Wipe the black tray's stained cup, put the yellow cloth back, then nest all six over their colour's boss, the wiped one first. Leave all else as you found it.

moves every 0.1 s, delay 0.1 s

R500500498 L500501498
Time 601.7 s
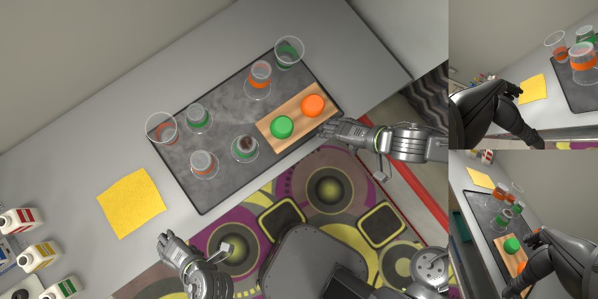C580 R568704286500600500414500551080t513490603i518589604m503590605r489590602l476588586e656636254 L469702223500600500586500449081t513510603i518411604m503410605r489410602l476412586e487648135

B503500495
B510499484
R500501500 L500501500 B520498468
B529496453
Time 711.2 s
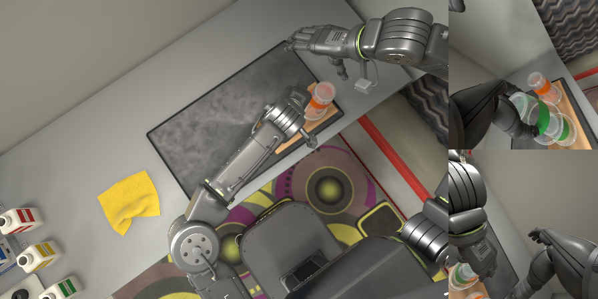C580 R544659321500600500414500552080t513472593i518606593m503607594r489607591l475600576e631641290 L541697307500600500446500416062t512495604i518416606m503425606r490425602l477424591e480654229

hold
L500514499
L500528499e499510503
L500541498e498515504
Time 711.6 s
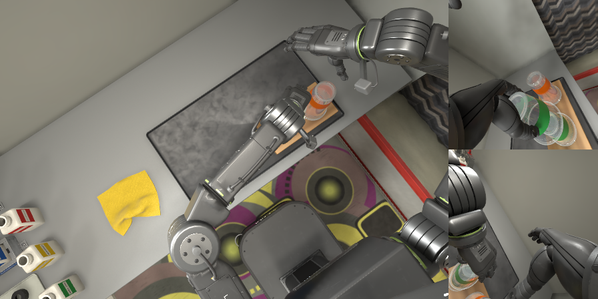C580 R544659321500600500414500552080t513472593i518606593m503607594r489607591l475600576e631641290 L541699307500600500446500416062t512495604i518416606m503425606r490425602l477424591e480655229

L499545498e498517504
L500547497e498521505
L500546498e499522505
L500541498e501520506
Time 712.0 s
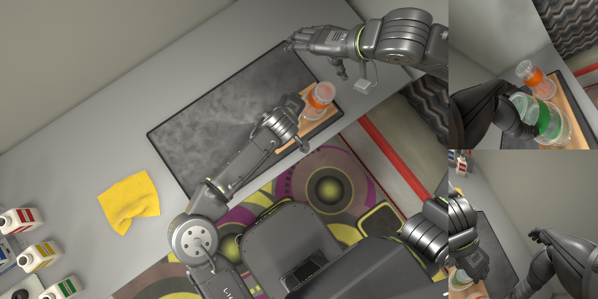C580 R544659321500600500414500552080t513472593i518606593m503607594r489607591l475600576e631641290 L540715307500600500446500416062t512495604i518416606m503425606r490425602l477424591e479661230

L500535498e501515504
L500526498
L500518498
L500510498
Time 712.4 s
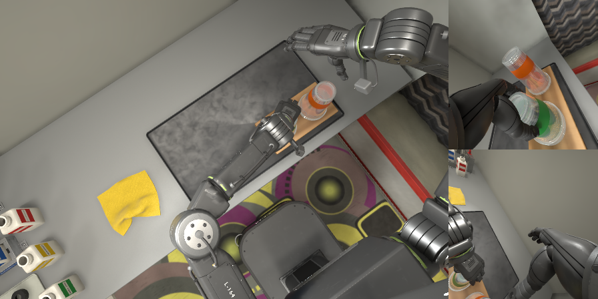C580 R544659321500600500414500552080t513472593i518606593m503607594r489607591l475600576e631641290 L541727307500600500446500416062t512495604i518416606m503425606r490425602l477424591e479666232

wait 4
Lt500499500m500501500
Lt500501500m500499500r500499500
Lt500501500i500499500m500499500r500498500l500498500
Lt500502500i500497499m500498500r500497500l500498499
Lt500503500i500496499m500497500r500497500l500497499
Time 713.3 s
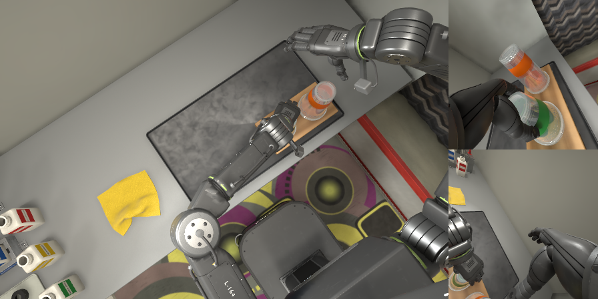C580 R544659321500600500414500552080t513472593i518606593m503607594r489607591l475600576e631641290 L541728307500600500446500416065t512496604i518416606m503423605r490424602l477422591e479668232

Lt500507500i500493497m500493500r500493500l500494497
Lt500512499i500488494m500490500r500492500l500492496
Li500493496r500493500
Lr500494500l499494497
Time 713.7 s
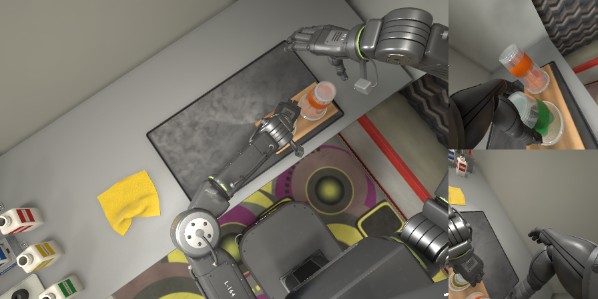C580 R544659321500600500414500552080t513472593i518606593m503607594r489607591l475600576e631641290 L541728307500600500446500416081t512506604i518407602m503414606r490416602l478419589e479668232

L499498498i500502501
L499486495i500503502l499495498
L499471492i500504503
L498458487i500504503
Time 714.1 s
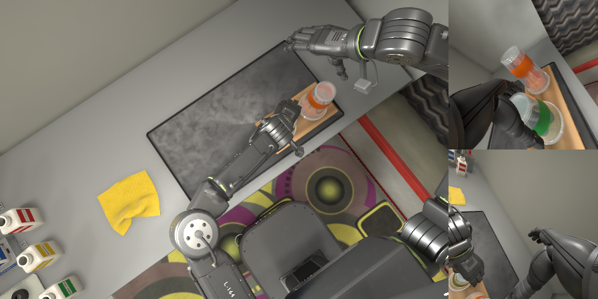C580 R544659321500600500414500552080t513472593i518606593m503607594r489607591l475600576e631641290 L540726306500600500446500416081t512509603i518407602m503412605r490411602l477414587e479667232

L498450482i500505502e491471486
L497447478i500503501e491468483
L497446477
L497446477
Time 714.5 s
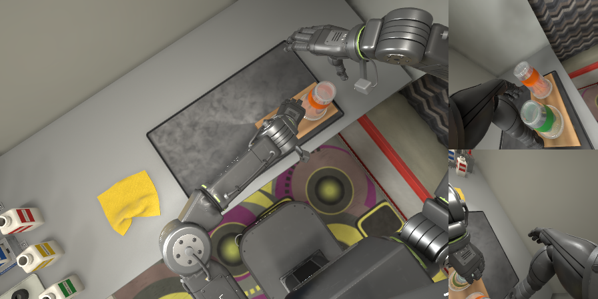C580 R544659321500600500414500552080t513472593i518606593m503607594r489607591l475600576e631641290 L539708300500600501446501416081t512509603i518412604m503412605r490411602l477413586e476657227

L497447477
L498455480
L498464484e498482488
L499479490
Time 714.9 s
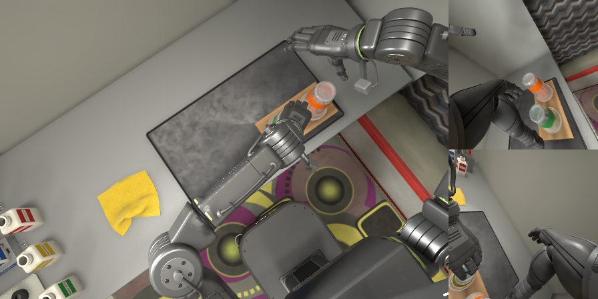C580 R544659321500600500414500552080t513472593i518606593m503607594r489607591l475600576e631641290 L539691293500600501446501416081t512509603i518412604m503412605r490411602l477413586e473649221

L499490494
hold
hold
hold
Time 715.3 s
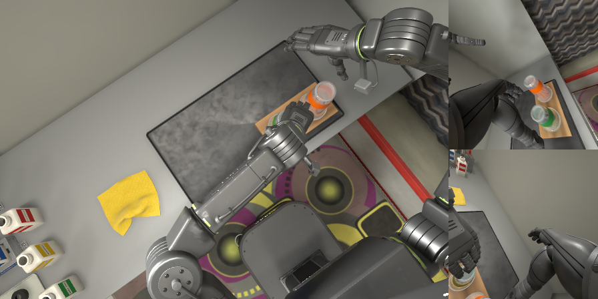C580 R544659321500600500414500552080t513472593i518606593m503607594r489607591l475600576e631641290 L538687292500600500446500416081t512509603i518412604m503412605r490411602l477413586e472646219

hold
hold
hold
hold
